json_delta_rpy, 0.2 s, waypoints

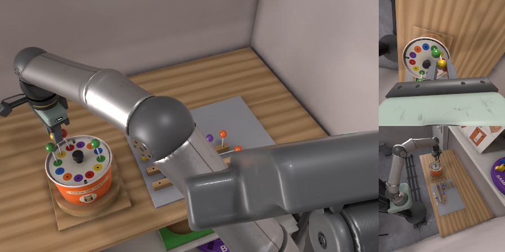R 577 333 225, 6 4 -100, 94 34 7, 22. Camera -118 286 944, 61 -28 -74, -39 -92 3

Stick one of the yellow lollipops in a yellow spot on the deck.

{"arm": {"position": {"x": 0.0, "y": 0.0, "z": -4.0}, "rotation": {"roll": -0.2, "pitch": 0.3, "yaw": 0.6}, "grip": 0.00}}
